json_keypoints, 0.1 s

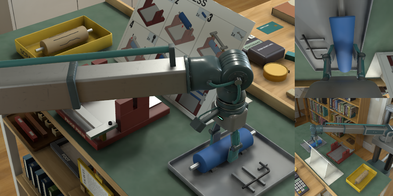R 752 -538 32, 0 0 -100, 3 100 0, 49. Base. Camera 70 -1090 832, 50 62 -60, 78 -62 0
{"arm": {"points": [751.9, -538.6, 152.5, 750.8, -572.6, 32.4, 752.9, -504.0, 32.6]}, "base": [0.0, 0.0, 0.000]}

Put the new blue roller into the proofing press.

{"arm": {"points": [751.8, -537.9, 175.5, 751.5, -567.1, 55.4, 752.0, -508.1, 55.6]}, "base": [0.1, 0.0, 0.000]}
